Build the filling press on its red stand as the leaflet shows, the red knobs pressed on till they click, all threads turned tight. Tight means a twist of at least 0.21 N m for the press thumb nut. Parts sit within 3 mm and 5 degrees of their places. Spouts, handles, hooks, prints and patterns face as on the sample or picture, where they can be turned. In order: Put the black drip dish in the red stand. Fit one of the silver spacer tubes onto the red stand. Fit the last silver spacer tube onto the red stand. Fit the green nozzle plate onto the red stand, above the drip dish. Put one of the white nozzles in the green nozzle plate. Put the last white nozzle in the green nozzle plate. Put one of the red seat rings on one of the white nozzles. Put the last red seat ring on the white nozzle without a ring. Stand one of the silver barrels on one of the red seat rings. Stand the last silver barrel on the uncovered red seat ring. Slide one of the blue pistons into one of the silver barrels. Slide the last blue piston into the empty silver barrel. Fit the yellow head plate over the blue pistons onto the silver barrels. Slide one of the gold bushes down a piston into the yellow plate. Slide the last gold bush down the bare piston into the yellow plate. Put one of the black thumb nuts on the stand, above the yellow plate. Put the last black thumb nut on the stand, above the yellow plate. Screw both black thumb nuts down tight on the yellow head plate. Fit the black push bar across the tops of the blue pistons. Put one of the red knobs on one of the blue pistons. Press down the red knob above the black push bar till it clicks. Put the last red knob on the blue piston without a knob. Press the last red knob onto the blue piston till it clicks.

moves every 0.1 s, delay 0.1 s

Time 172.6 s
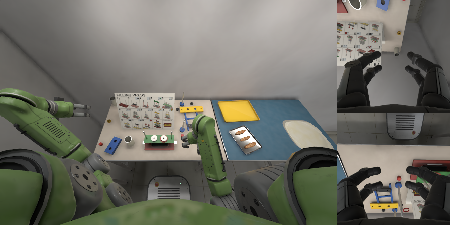C556 R538670304499600501400499498049t518467632i518533632m482533631r482467632e554631231 L387622332499587550400499499058t519537647i518463647m482463646r482537647e430619263

hold
hold
hold
R501500498
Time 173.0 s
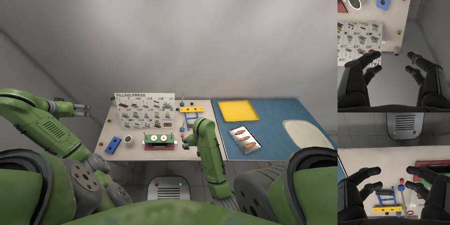C556 R539672303500600500400500500049t518467632i518533632m482533631r482467632e554631231 L387622332499587550400499499058t519537647i518463647m482463646r482537647e430619263

B506498500
B515495500
B526492500
B535489499
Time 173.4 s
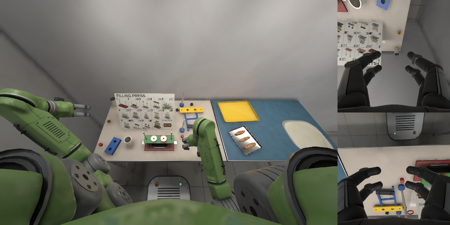C556 R539672304500600501400500500049t518467632i518533632m482533631r482467632e555631235 L387621333499586550400500499058t519537647i518463647m482463646r482537647e431619267

B544487499
B550485499
B554484500
B554483500
